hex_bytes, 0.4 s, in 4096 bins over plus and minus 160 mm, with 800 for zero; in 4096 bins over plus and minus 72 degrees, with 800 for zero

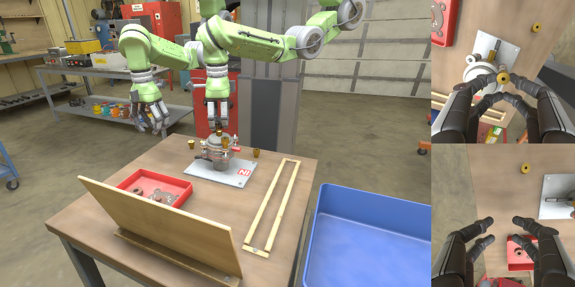R -219 305 700, 1 100 0, 89 -1 -46, 32, tips 18 -24 147, 18 24 147, -18 24 147, -18 -24 147. L -3 296 679, 0 100 0, 12 0 99, 16, tips 19 16 146, 18 -16 146, -18 -6 143, -18 6 143. Base. Camera 1251, -3 47 88, 100 5 0

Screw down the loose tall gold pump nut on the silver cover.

800800800800800800C0780080080080080080080080080080080080080583C7FE7FF7FE66DDAE8008B183F80D70F85C80078F82780086E827800800800
